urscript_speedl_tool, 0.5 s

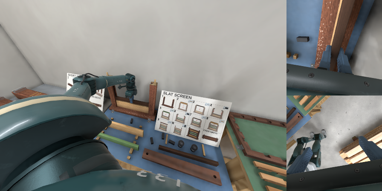R 543 104 -143, 0 100 0, 75 0 -67, 110. L -94 524 602, 0 100 0, 31 0 95, 15. Base. Head 42 38. Camera 648, 0 61 79, 100 0 0

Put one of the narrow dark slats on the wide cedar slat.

speedl(in_tool([0.000, 0.000, 0.000, 0.00, 0.00, 0.00]), a=5) # right
rq_move(0) # right
speedl(in_tool([-0.001, 0.000, 0.019, 0.00, 0.00, 0.00]), a=5) # left
rq_move(255) # left
set_base([0.000, 0.000, 0.000])
set_head([0.00, 0.00])
